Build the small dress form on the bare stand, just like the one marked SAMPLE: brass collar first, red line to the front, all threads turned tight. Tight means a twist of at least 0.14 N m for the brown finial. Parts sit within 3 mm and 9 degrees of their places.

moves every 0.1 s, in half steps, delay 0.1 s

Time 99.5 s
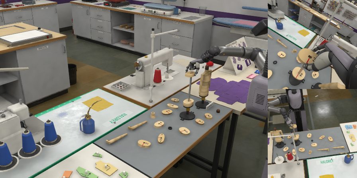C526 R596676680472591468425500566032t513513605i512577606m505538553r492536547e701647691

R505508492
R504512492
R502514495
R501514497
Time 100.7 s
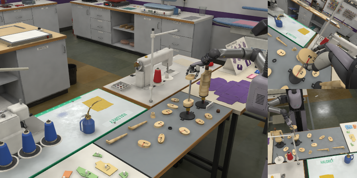C526 R597681679473591469425500567032t513513605i512577606m505538553r492536547e701648691

R499544498e501524504
R499574498
R499596498
R499610498
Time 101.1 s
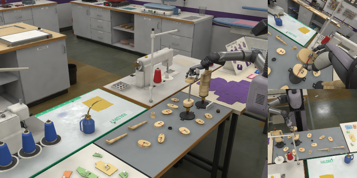C526 R597688679473591469425500567032t513513605i512576606m505538553r492536547e701651691

R499618498
R501620497
R501618497
R501608497e487548499
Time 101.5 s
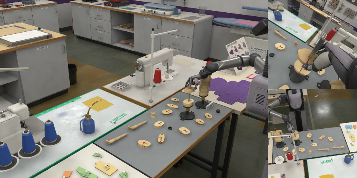C526 R597706679473591469425500567032t513513605i512576606m505538553r492536547e701657692

R501596497e491542499
R501574497e489536498
R499552498t500516497i501485500e493526498
R499532498t500505499i500495500
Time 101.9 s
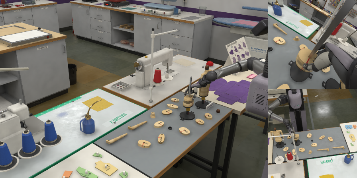C526 R597722679473591469425500567032t512512605i512576606m505538553r492536547e699664692

Rt500499500i500501500
Rt500498500i500502500
Rt500497500i500503500
Rt500496500i500504500
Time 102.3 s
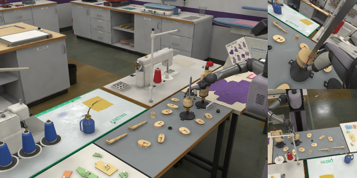C526 R597724679473591469425500567035t512510605i512579606m505538553r492536547e699666692

Rt500487500i500506499m500499504r500499504
Ri500503500m500500505r500498505
Ri501500500m500500505r500498505
Ri500497500m500500505r500499504
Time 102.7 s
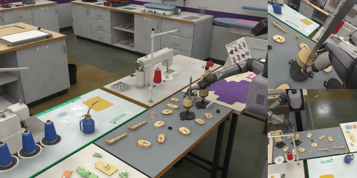C526 R597724679473591469425500567049t512499605i512585605m505537557r492534551e699666692

Rm500499504r500500503
R504498499m500499504
R515484501500502500500
R532468501500504500500m500500501r500500501
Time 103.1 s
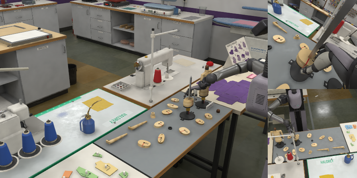C526 R597724680473591469425500567049t512497605i512581605m505536562r492534555e699666692

R555460488498508501500
R570462471498510501500
R562472453498508501500
R538484441499506503500
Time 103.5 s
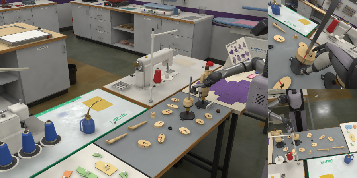C526 R607718677471591470429500570049t512497604i512581605m505537562r492534555e708663691

R496496427497500503500
R455506421495496504500t500501500e441522503
R419518421495492504500
R393528431495492504500
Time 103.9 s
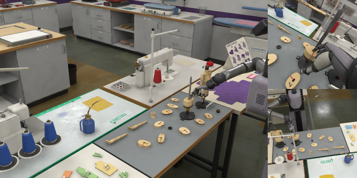C526 R603718665469590468428500570048t512498605i512581605m505537562r492534555e702665692

R378538441495494504500
R371544452496496506500
R370552461496498506500e373540464
R368558468e380548453
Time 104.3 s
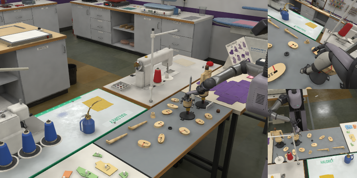C526 R586724658469588465426500567048t512498605i512581605m505537562r492534555e687669690

R369560470496502506500
R368560473
R370560472496506506500
R374560472498506505500
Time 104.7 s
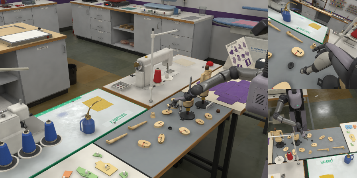C526 R565733654467587463426501568048t512498605i512581605m505537562r492534555e668676682

R388556476498508505500
R409550481498506505500
R437542487
R461534493
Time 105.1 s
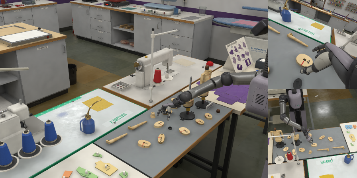C526 R548742650464585462429501570048t512498605i512581605m505537562r492534555e652681669

R480524497501502502500
R491516499
R496508500
hold
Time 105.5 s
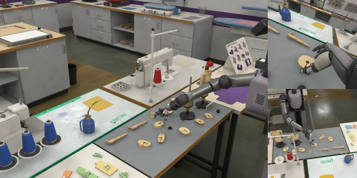C526 R544746650463585463429500571048t512498605i512581605m505537562r492534555e648684662

hold
hold
hold
R502516499t500502500i500497500
R502532499t500510501i500490501m500500499r500500499e498524484
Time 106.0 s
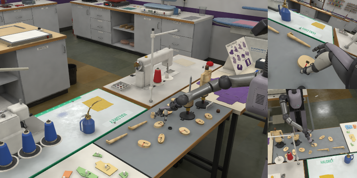C526 R544747650462585463429500571048t512498605i512581605m505537562r492534555e647684662

R502544499t500503501i500496501m499500500r499500500
R500542500500502500500t501510501i501490501m500500498r500500498
R500530500t500500499i500498499m500500501r500500501
R499518498t500499499i500500499
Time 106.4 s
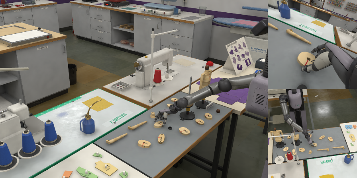C526 R544754650462585463430500571034t513507606i513571606m505537561r492534554e647688658

R501508497t500498499i500499499m500500501r500500501
R502504499500500500500t500502500i500495500
Rt500504500i500495500
Rt500504500i500495500
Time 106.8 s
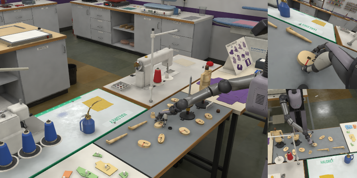C526 R544755650462585463430500571035t513505605i513569605m505537562r492534555e647689657

hold
Rt500512500i501487499m500500498r500500498
Rt501520498i502480497m500500497
Rt501522497i502479496r500500497
Rt501523496i502478495m500500497
Rr500500498
R502494499m500500497r500500498
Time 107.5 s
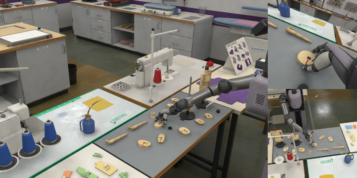C526 R544755650462585463430500571032t513508605i513567605m505537559r492534552e647689657

R504474500r500500498
R510448505
R521418511502498499500m500500498r500500498
R535394519502496499500e540444579
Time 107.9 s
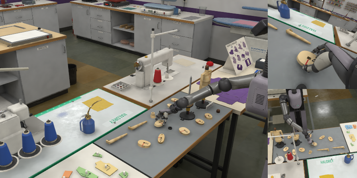C526 R546749651462585463430500571032t513508604i513567605m505537556r492534550e648686662

R548378527503496497500e551434585
R556370530503496497500m500500498r500501498e561430584
R561366533503496497500
R563366532503496497500
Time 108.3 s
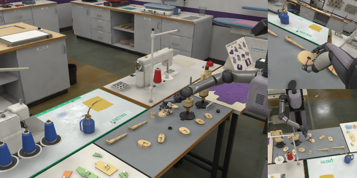C526 R553730656464586464428499570032t513508604i513567605m505537554r492534548e657675675

R566366533501496497500m500501499r500501499
R568368532501496497500
R568370534e573432545
R568370534
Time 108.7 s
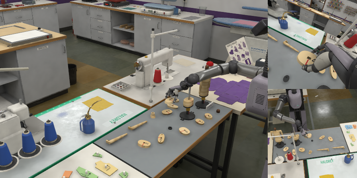C526 R564709661465587464427499569032t513508604i513567605m505538553r492535547e668663684

R566370535499496498500
R568370534
R571372535e579448522
R576378538e579456517
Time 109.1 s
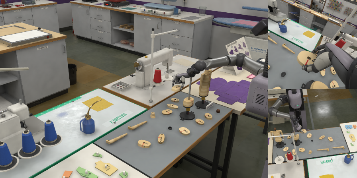C526 R573692667466587464427500568032t513508604i513567605m505538553r492535547e676656688

R583394546500498500500
R589414550499498503500
R589446550497498503500
R581472546495498504500
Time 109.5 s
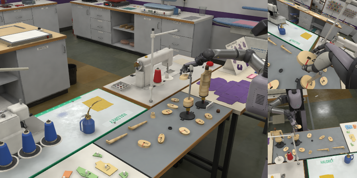C526 R586676674466586463426499567032t513508604i513567605m505538553r492535547e690650690

R563494536
R541506525496498501500
R522512513
R510512505
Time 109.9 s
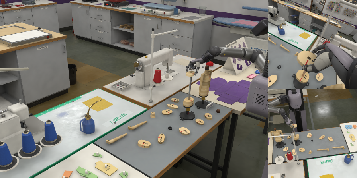C526 R596675680465585461426500567032t513508604i513567605m505538553r492535547e702651691

R504508500
hold
hold
hold
R499500498
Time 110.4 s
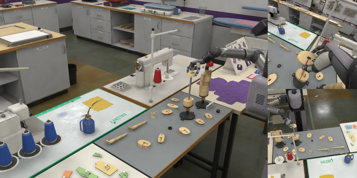C526 R597676680465585461425500567032t513508604i513567605m505538553r492535547e704651691

R497504499502502499500
R496506500503504497500
R496510500503506497500
R497512499
R499514498
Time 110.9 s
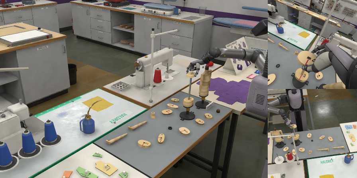C526 R596677681465586462427500568032t513508604i513567605m505538553r492535547e703651691

R499514498
R499514498
R499514498
R499512498
